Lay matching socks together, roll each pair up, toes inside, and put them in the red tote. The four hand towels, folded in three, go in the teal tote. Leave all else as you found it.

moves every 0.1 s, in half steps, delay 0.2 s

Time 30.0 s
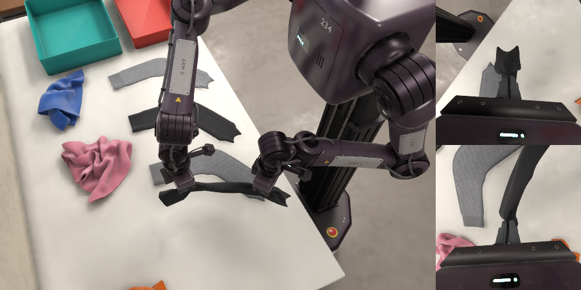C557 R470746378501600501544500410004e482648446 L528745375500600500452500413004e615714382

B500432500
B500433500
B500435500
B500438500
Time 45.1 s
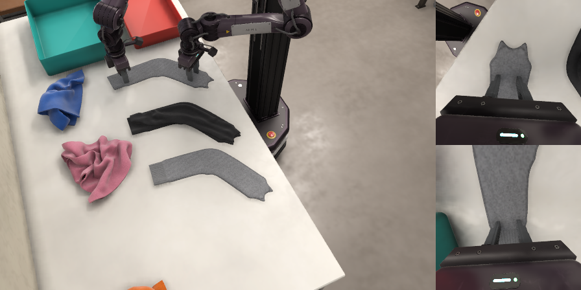C557 R408774507500600500545501411034e443671563 L474774508500600500453500412035e563713511

hold
hold
R503504505500500500497 L500502500500500500497
hold
L502504502
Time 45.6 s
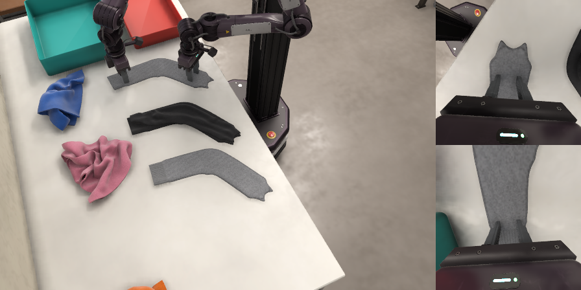C557 R408774507500600501545501411034e443671563 L474774508501600500453500412035e563713511

R503504505500500500497 L502504502500500500496
L502504502500500500508
R503504507500500500497 L502504502500500500497
hold
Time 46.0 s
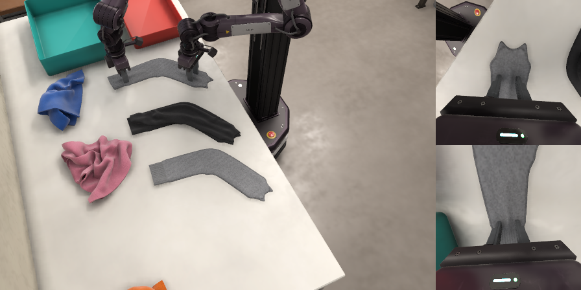C557 R408774507500600500545500411028e443671563 L474774508500600500453500412031e563713511

R503504507500500500497
L502504502500500500496
R503504505500500500497 L502504502500500500497
L502504502500500500497
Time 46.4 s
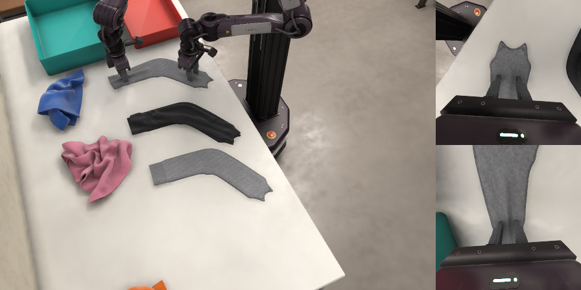C557 R408774507500600500545500411023e442670564 L474774508500600500453500412031e563713511

R503506507500500500497
R503504507
R503504507500500500497
L502502502498500500497
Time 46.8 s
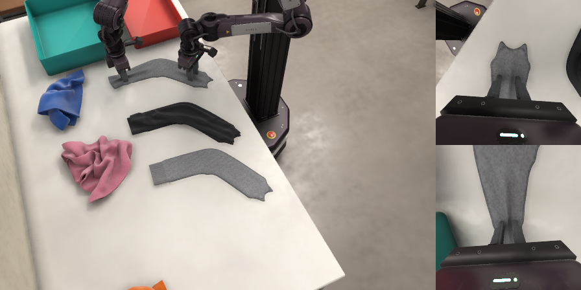C557 R408774507499600500545500411018e442671564 L473774508500600500453500412029e563713511

R503504505500500500497 L503504503
L502504500500500498497
R505504507500500500497
L502504502500500500497
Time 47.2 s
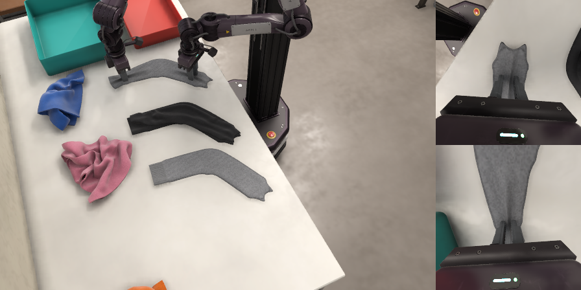C557 R408774507499600500545500411012e442670564 L474774508500600499453500412019e563713510

R503504507500500498497
L503504503500500500497
R503504505
L502502500500500500497
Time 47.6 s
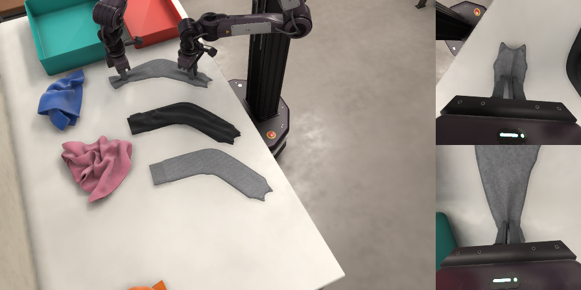C557 R408774507500600500545500411005e442670564 L473774508500600500453500412013e563713511

hold
L502504502500500500497
hold
L503504503500500498497
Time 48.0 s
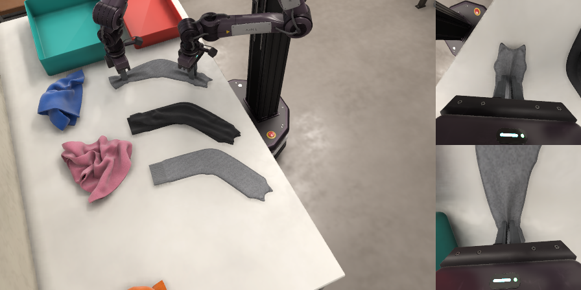C557 R408774507500600500545500411005e443671563 L473774508500600500453500412006e563713511

hold
hold
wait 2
L502504502498500500508
hold
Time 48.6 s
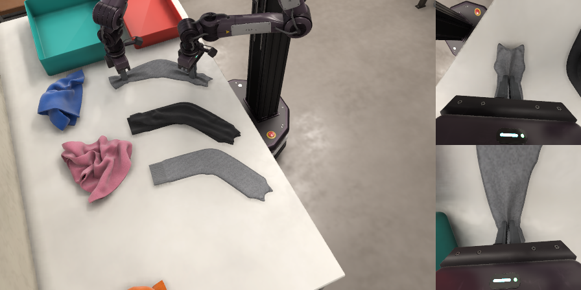C557 R408774507500600500545500411005e443671563 L473774508500600500453500412004e563713511

hold
hold
hold
hold
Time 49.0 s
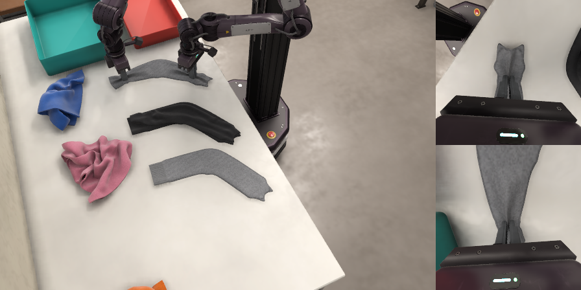C557 R408774507500600500545500411005e443671563 L473774508500600500453500412004e563713510

hold
R503490505500500500497 L502490502500500500504
R503476507 L502476500
R503458507 L502460502
R505444507500502500504 L503446503
R505440505500500500504 L503440503500500500500
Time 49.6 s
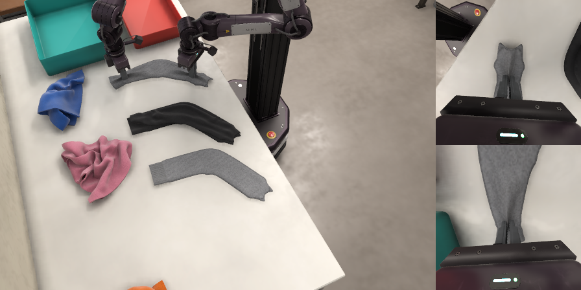C557 R408772507500600500545500411005e439669566 L473772508500600500453500412004e564713510

R503440505 L502440502
R503440505500500500500 L502442502
R503444505 L502444502
R501454504 L502454502
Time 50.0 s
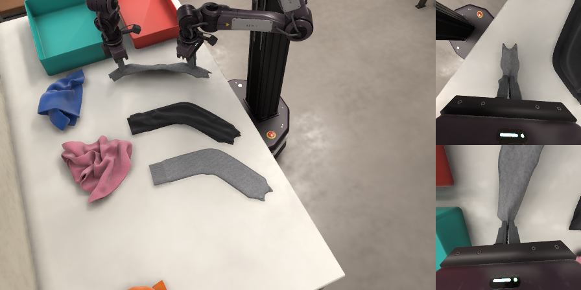C557 R409760508500600500545500411003e431662572 L474760508500600500453500412004e564712507

R502466502 L502468502
R503482503 L500482502
hold
hold
